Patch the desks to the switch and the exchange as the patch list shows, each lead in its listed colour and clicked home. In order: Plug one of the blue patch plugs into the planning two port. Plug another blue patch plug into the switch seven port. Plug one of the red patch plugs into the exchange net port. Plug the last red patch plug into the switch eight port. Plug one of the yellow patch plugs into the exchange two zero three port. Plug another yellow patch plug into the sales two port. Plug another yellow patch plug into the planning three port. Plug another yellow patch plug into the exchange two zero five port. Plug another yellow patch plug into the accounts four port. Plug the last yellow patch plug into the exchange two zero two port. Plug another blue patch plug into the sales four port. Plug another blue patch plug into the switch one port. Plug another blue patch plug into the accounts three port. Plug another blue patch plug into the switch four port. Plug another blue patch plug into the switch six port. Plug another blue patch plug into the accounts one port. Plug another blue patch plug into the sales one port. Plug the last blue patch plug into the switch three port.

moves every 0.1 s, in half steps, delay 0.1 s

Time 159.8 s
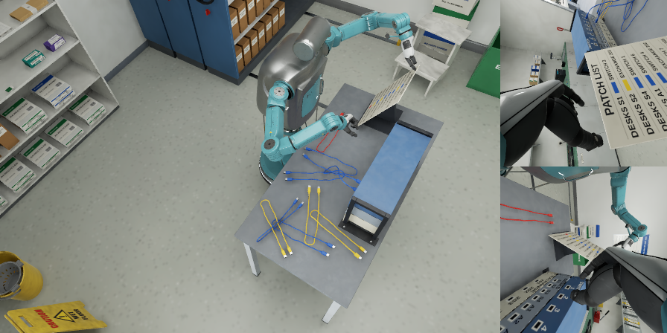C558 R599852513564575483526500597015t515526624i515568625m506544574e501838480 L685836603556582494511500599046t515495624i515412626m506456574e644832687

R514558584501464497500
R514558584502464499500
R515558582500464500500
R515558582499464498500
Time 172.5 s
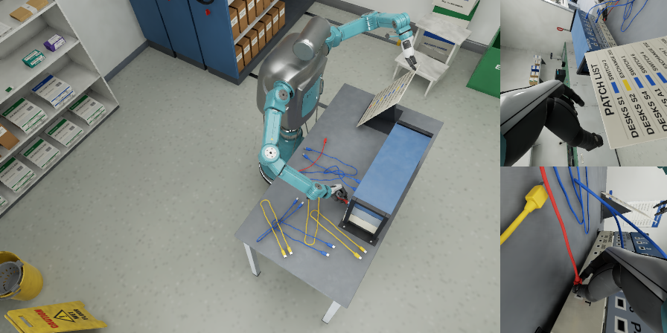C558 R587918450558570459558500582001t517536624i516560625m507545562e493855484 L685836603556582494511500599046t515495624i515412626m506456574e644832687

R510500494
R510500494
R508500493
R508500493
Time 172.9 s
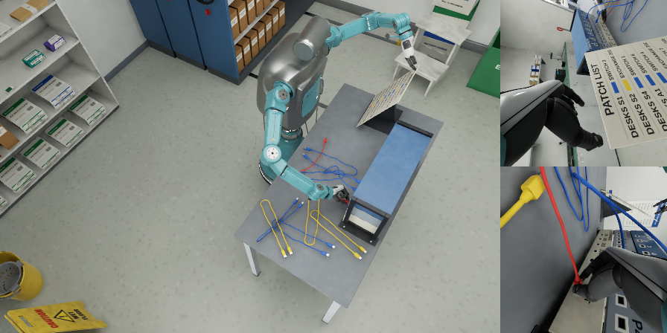C558 R589918448558570459558500582001t517536624i516560625m507545562e495855484 L685836603556582494511500599046t515495624i515412626m506456574e644832687

R509500495
R509500492
R509500492
hold
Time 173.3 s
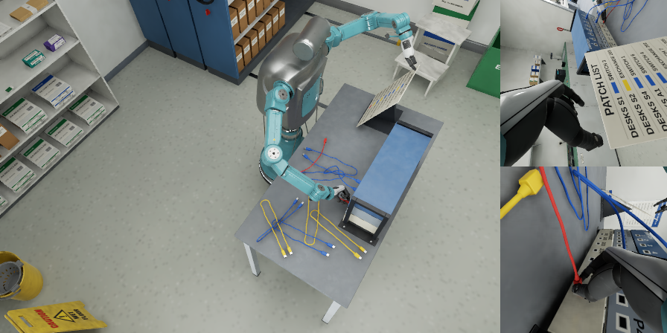C558 R590918448558571460557500582001t518537624i517560625m507545562e497856484 L685836603556582494511500599046t515495624i515412626m506456574e644832687

R504500495t502526488
hold
hold
R508500491500498500500t502527488i505470486
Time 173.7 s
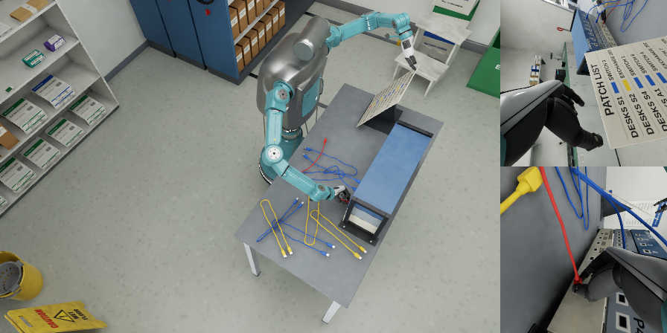C558 R590918448558571460557500582001t518537624i517560625m507545562e497856484 L685836603556582494511500599046t515495624i515412626m506456574e644832687

R513500486500496500500t502529487i505469485
R518498483
R520500482497500499500
R520500482497498499500t501530486
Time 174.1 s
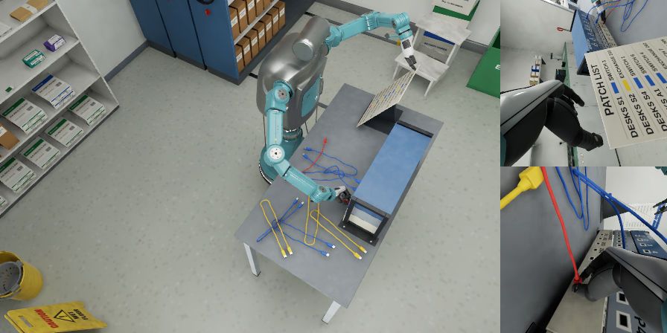C558 R591918447559571461555500583001t519537624i516560625m507545562e500857484 L684836603556582494511500599046t515495624i515412626m506456574e644832687

R514500485499498498500
R517500486498502497500
R519498489498508497500
R518498487499506498500
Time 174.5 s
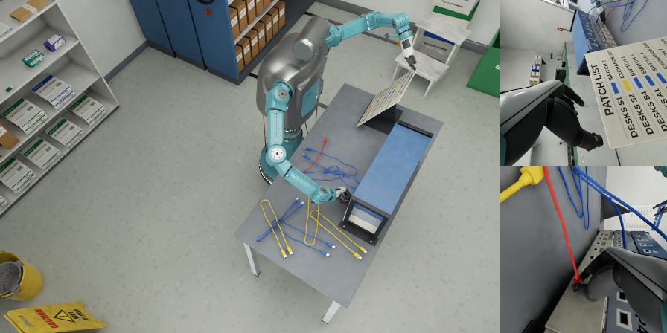C558 R591918446559571461555500583001t519537624i517560625m507545562e501857484 L684836603556582493511500599046t515495624i515412626m506456574e644832687

R517500486499502498500
hold
hold
hold
R509500492t500516494i502484494
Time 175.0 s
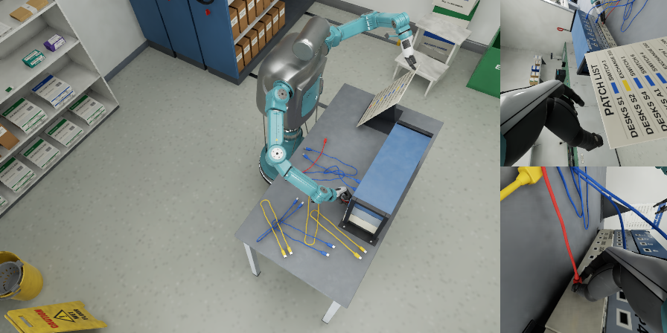C558 R591918446559571462555500584001t519537624i517560625m507545562e501857484 L684836603556582493511500599046t515495624i515412626m506456574e644832687

R502498496t500499500i500499500
R501498497i500501500
Rt500499500i500501500
R503500498t500499500i500501500
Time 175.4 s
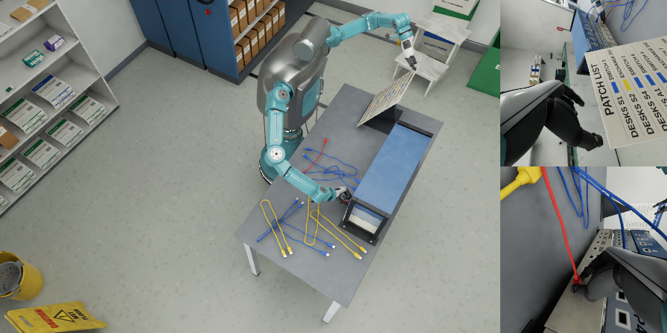C558 R591918446559571461555500583004t520535624i516562626m507545562e500857484 L685836603556582494511500599046t515495624i515412626m506456574e644832687

R500496500t500498500i500502500
R492474507t498491500i500506500m500499504
R482446513t496491500i499506500m500499506
R473424518t496494500i499503500m500500507
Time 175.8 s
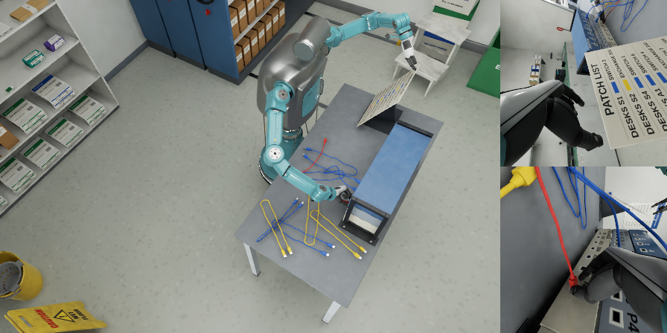C558 R590912447559570460556500583013t518528624i516567626m507544566e495854483 L685836603556582494511500599046t515495624i515412626m506456574e644832687

R471412521m500500506
R470404524m500500506
R469400527m500499504
R469398530m499500502
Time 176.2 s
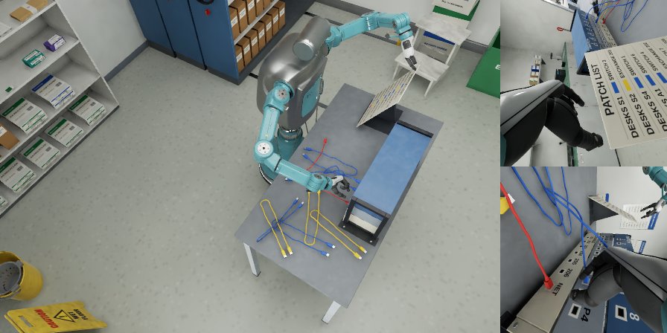C558 R583893452559570460556500583015t516526624i516568626m507544573e483843484 L685836603556582494511500599046t515495624i515412626m506456574e644832687

R468398532500498500500m499500501
R467400535500496500500
R468400537m500500501
R469402539503492501500
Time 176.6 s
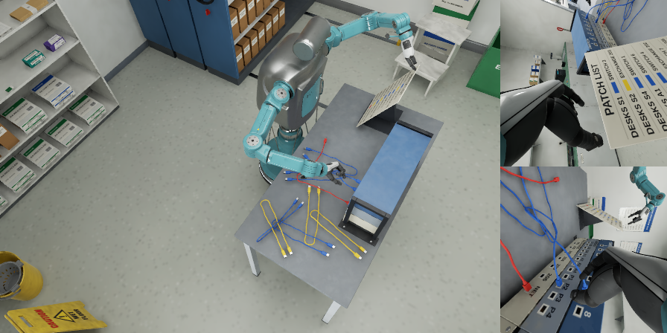C558 R576871460559570460555501584015t516526624i516568626m506543574e473835488 L685836603556582494511500599046t515495624i515412626m506456574e644832687

R468402541503486501500
R470406547501480502500
R470408552501478502500
R473414562503472501500
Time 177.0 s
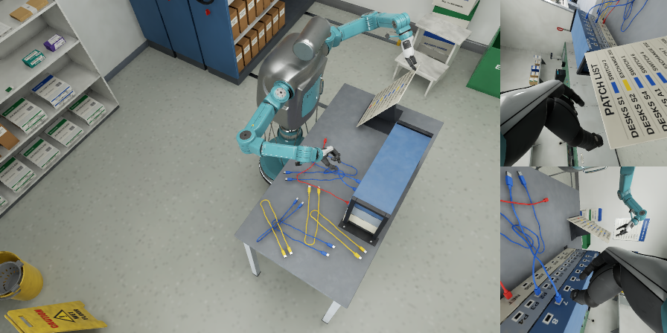C558 R570851470563571468544501590015t516526624i516568626m506543574e469831490 L685836603556582494511500599046t515495624i515412626m506456574e644832687

R475424570503466501500
R480444574501462502500
R488464576501460502500
R494480575502460503500
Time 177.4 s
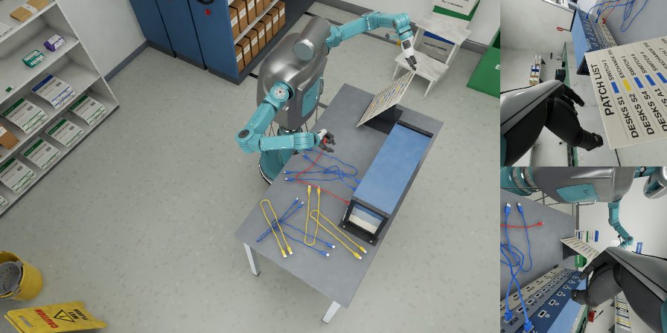C558 R565838486568572486520501598015t516526624i516568626m506543574e470830489 L685836603556582494511500599046t515495624i515412626m506456574e644832687

R497492571502460503500
R499500567501460502500e524502486
R499504567501460502500e526502485
R499506567501460502500e535502485
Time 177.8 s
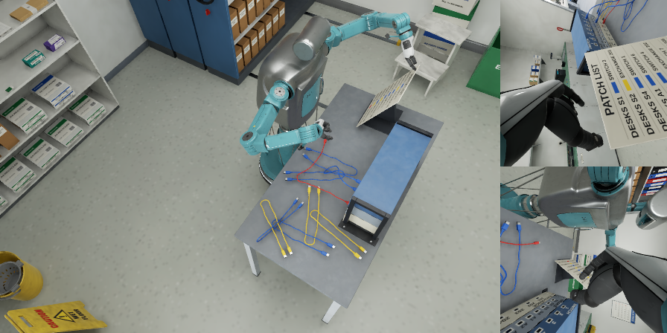C558 R565837502568573506492500600015t516526624i516568626m506543574e476831486 L685836603556582494511500599046t515495624i515412626m506456574e644832687

R500508564500460504500e537506484
R502512564499462503500
R502516564499462503500
R501518562499460503500
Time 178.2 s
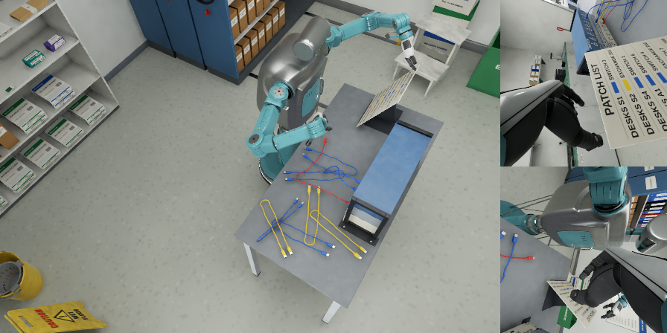C558 R565840516562575524464501593015t516526624i516568626m506543574e484832483 L685836603556582494511500599046t515495624i515412626m506456574e644832687

R504522563499460503500
R505526564499462503500
R505530564499462503500
R505534564499460503500
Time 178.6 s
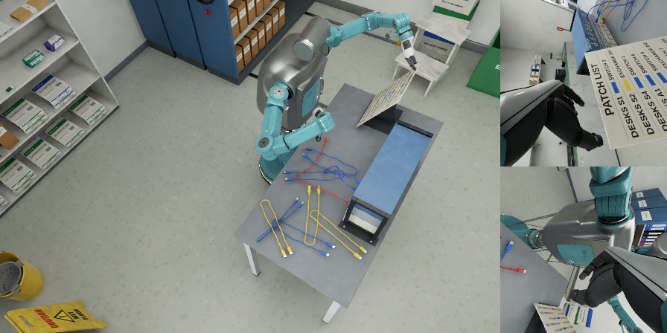C558 R565845530551576539439500579015t516526624i516568626m506543574e496835480 L685836603556582494511500599046t515495624i515412626m506456574e645832687

R506540563499460503500e566514494
R510554561498462501500
R510568557498462501500
R513584550498464501500
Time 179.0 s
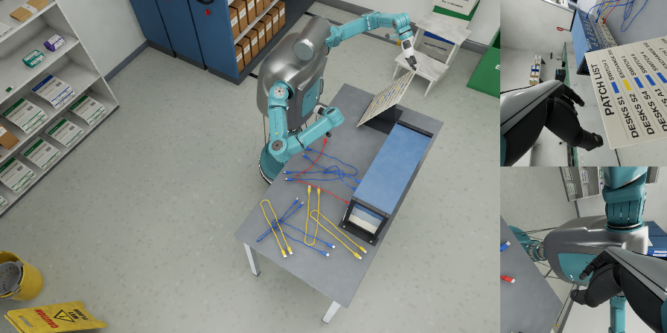C558 R566857544537577552419500558015t516526624i516568626m506543574e511840480 L685836603556582494511500599046t515495624i515412626m506456574e644832687

R515594542498466501500
R516602532498470501500e552548514
R516606523498476501500e542546517
R515608514497480499500e532548519
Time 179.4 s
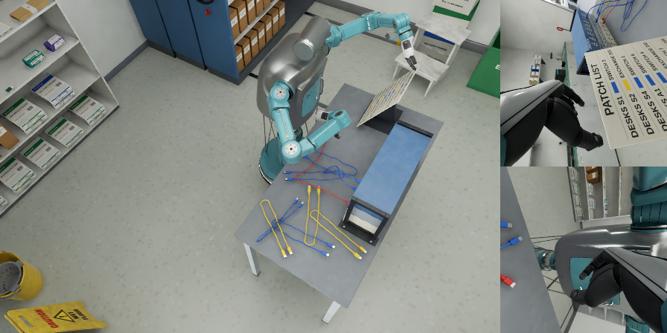C558 R569878551524578558408500538015t516526624i516568626m506543574e522851483 L685836603556582494511500599046t515495624i515412626m506456574e645832687

R514608508497484499500e524548521
R514606504e514546520
R514600501e507542517
R512590497499500498500e504536514
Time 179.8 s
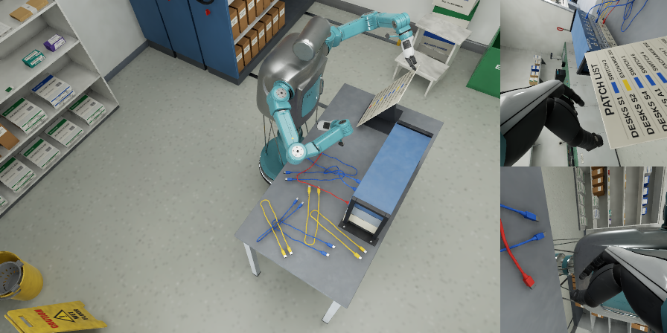C558 R572901553519578559405500531015t516526624i516568626m506543574e526861487 L685836603556582494511500599046t515495624i515412626m506456574e644832687

R511580496e504530514
R510568494
R508556493
R505532497
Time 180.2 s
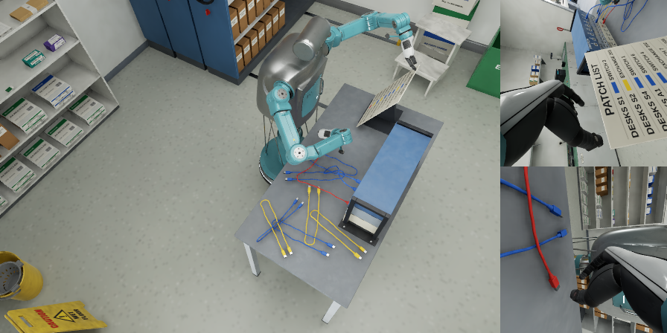C558 R574916552519578559405500531015t516526624i516568626m506543574e527867490 L685836603556582494511500599046t515495624i515412626m506456574e644832687

R502512499
hold
hold
R500516500498500501500
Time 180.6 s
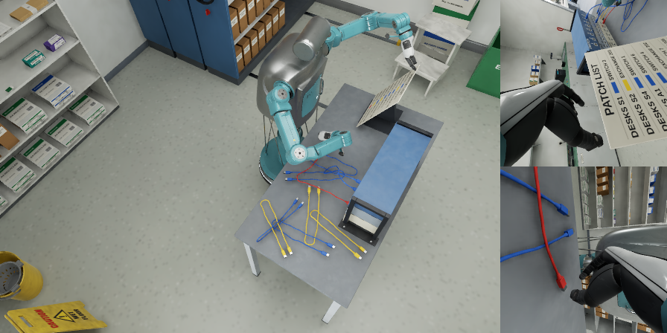C558 R574917552520578559405501531015t516526624i516568626m506543574e527867491 L685836603556582494511500599046t515495624i515412626m506456574e644832687

R501534502498502504500
R502540503498502504500
R501534502
R500528500
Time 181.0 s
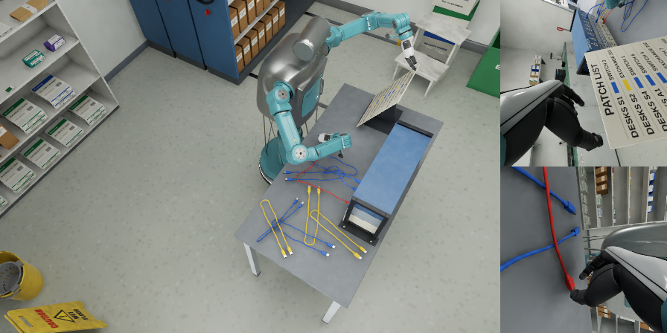C558 R575925552519580558405499532015t516526624i516568626m506543574e528870493 L685836603556582494511500599046t515495624i515412626m506456574e644832687

R498524501
R500514500
hold
hold
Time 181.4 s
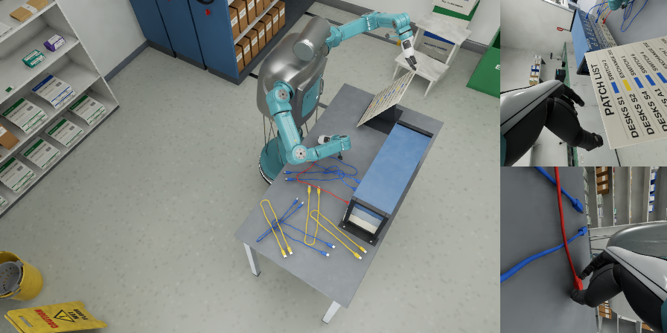C558 R575928552519580557405499532014t515526624i516568626m506543574e528872493 L685836603556582494511500599046t515495624i515412626m506456574e644832687

hold
hold
hold
R501500502
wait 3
Rt500504500i500494500
hold
Rt500504500i500493499
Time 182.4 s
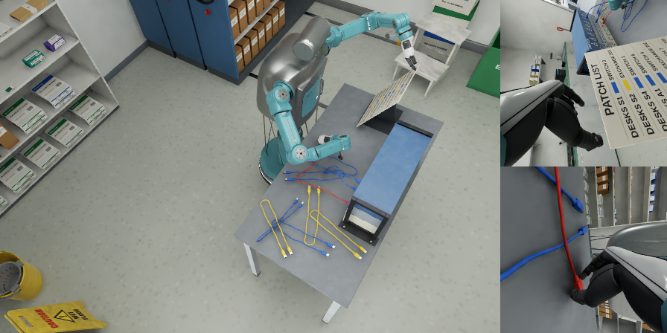C558 R575928552519580557405499532012t515528624i515565626m506543574e528872493 L685836603556582494511500599046t515495624i515412626m506456574e644832687

Rt500504500i501493499
Rt500504500i501494500
Rt500504500i500496500
Rt500504499i500496499
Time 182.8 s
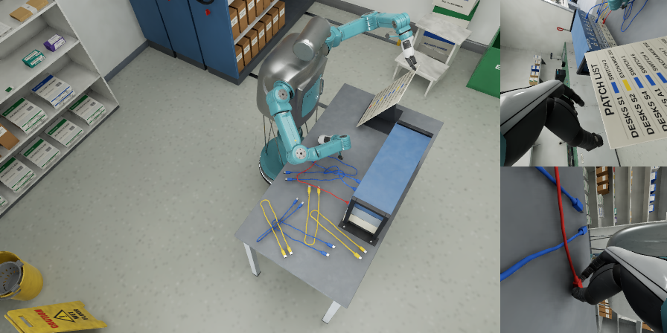C558 R575928552519580558405499532005t515531625i516559626m506543574e528872493 L685836603556582494511500599046t515495624i515412626m506456574e644832687

Rt501515495i502486494m500500497
Rt502520493i503482492
Rt501512496i502489496m500500497
Ri502490496m500500497
